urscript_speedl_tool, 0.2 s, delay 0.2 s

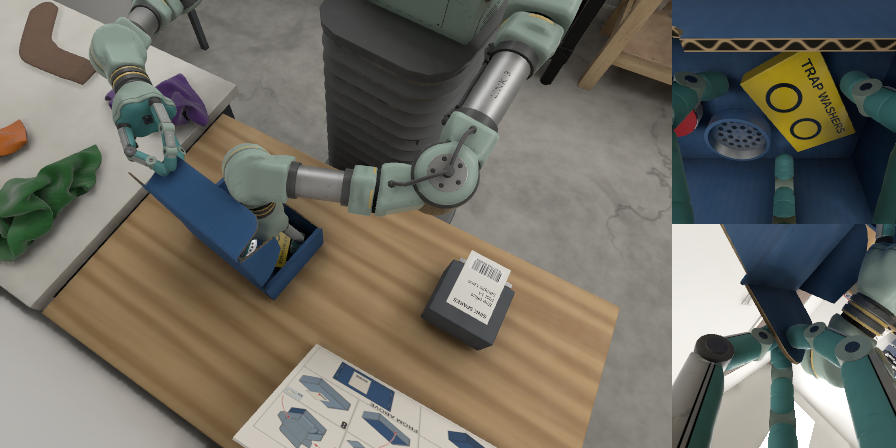R -266 485 331, 48 14 -87, 86 15 50, 0, tips 0 -9 146, 8 6 146, -5 1 146. L -150 711 289, -7 99 -8, 99 6 -15, 93, tips 0 55 146, 47 -27 146, -47 -27 147. Base. Camera 731, -1 90 43, 100 1 0

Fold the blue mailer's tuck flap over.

speedl(in_tool([0.017, -0.034, -0.086, 0.00, 0.00, 0.00]), a=5) # right
rq_move(227) # right
set_thumb([0.000, -0.014, 0.005]) # right
set_index([0.008, 0.003, 0.003]) # right
set_middle([-0.008, 0.005, 0.003]) # right
speedl(in_tool([0.000, 0.000, 0.000, 0.00, 0.00, 0.00]), a=5) # left
rq_move(74) # left
set_thumb([0.000, 0.005, 0.002]) # left
set_index([0.005, -0.005, 0.005]) # left
set_middle([0.000, 0.000, 0.000]) # left
set_base([0.000, 0.000, 0.00])
